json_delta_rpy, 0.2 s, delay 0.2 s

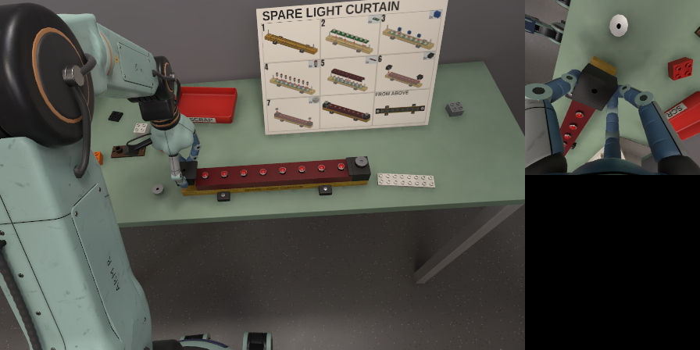R 425 17 68, -1 0 -100, 100 0 -1, 29, tips 0 -56 147, 5 3 147, -5 3 147. Base. Camera -29 -196 722, 53 5 -85, -3 -100 -7

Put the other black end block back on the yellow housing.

{"arm": {"position": {"x": 0.5, "y": 0.2, "z": -0.3}}}
